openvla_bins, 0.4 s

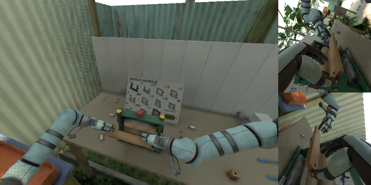R 44 241 524, -23 41 88, -86 -51 1, 43, tips 13 10 104, 18 66 105, 3 66 106. L -165 205 580, 49 54 69, -87 20 46, 43, tips 12 -10 105, 18 -66 105, 3 -66 105. Base. Camera 643, 1 -84 -54

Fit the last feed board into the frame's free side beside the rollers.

163 122 143 128 128 128 89 128 130 128 128 128 128 128 128 128 164 121 142 128 128 128 87 129 126 127 128 128 128 128 128 128 128 128 128
